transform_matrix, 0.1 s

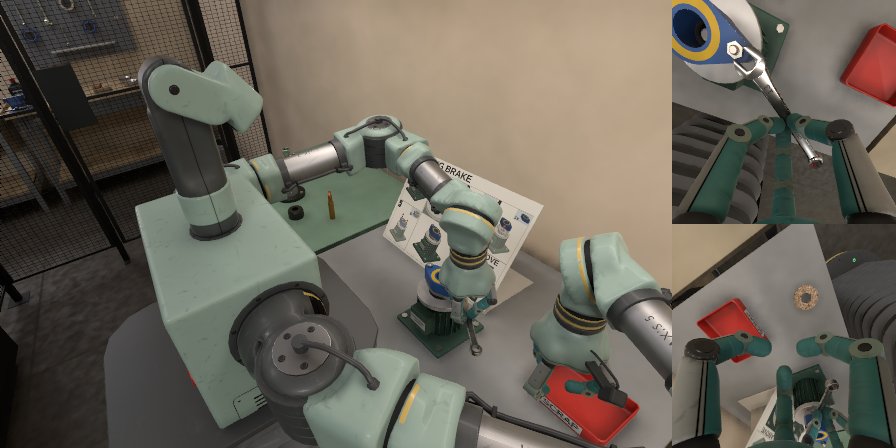R 391 -295 194, 0 1 -100, -53 85 1, 30, tips 0 -23 132, 20 12 133, -20 12 133. L 401 -108 177, 9 2 -100, 80 -59 6, 1, tips 0 12 145, 4 -5 145, -6 -4 146. Base. Camera -18 -445 758, 36 74 -57, 86 -50 -10
right matrix: -0.850 -0.526 -0.002 0.391 -0.526 0.850 0.005 -0.295 -0.001 0.005 -1.000 0.194; gripper: 0.030; thumb: 0.000 -0.023 0.132; index: 0.020 0.012 0.133; middle: -0.020 0.012 0.133
left matrix: 0.588 0.804 0.091 0.401 0.806 -0.591 0.018 -0.108 0.068 0.063 -0.996 0.177; gripper: 0.001; thumb: 0.000 0.012 0.145; index: 0.004 -0.005 0.145; middle: -0.006 -0.004 0.146
base: 0.000 0.000 0.000

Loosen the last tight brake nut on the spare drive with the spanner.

right matrix: -0.850 -0.526 -0.002 0.392 -0.526 0.850 0.004 -0.294 0.000 0.004 -1.000 0.194; thumb: 0.000 -0.023 0.133; index: 0.020 0.012 0.132; middle: -0.020 0.012 0.132
left matrix: 0.588 0.804 0.091 0.400 0.806 -0.592 0.017 -0.112 0.067 0.064 -0.996 0.180; gripper: 0.024; thumb: 0.000 -0.009 0.132; index: -0.022 0.012 0.121; middle: 0.022 0.013 0.120
